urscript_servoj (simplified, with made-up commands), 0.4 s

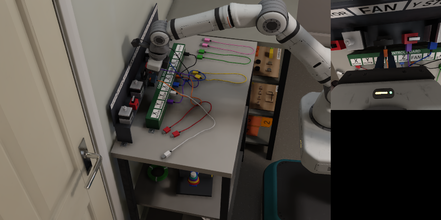R joints -2 38 70 -2 62 8, 738 13 113, 18 -2 -98, -11 -99 0, 10. Torso joints 400. Base. Camera 438 1260 1314, 14 -66 -73, -99 -15 -6
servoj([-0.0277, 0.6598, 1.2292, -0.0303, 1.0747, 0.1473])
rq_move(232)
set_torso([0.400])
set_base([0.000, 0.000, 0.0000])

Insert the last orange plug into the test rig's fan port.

servoj([-0.0267, 0.6672, 1.2152, -0.0297, 1.0807, 0.1460])
rq_move(255)
